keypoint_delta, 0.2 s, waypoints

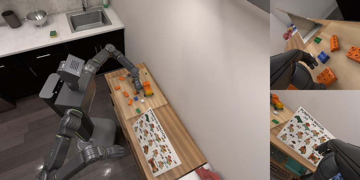R -104 916 169, 0 100 0, 94 0 33, 81, tips 13 -10 103, 18 89 104, 3 90 105, -11 90 102, -24 88 86. L 42 1188 780, 1 100 -3, -33 3 94, 44, tips 13 -11 104, 20 -67 105, 5 -68 105, -8 -34 55, -18 -33 50. Base. Camera 2068, 2 83 55, 100 -2 0

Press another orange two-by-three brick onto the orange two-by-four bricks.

R500500500t500500500 L500500500499501500499500500t500500500i500500500m500500500r500499500l500500500 B500500500
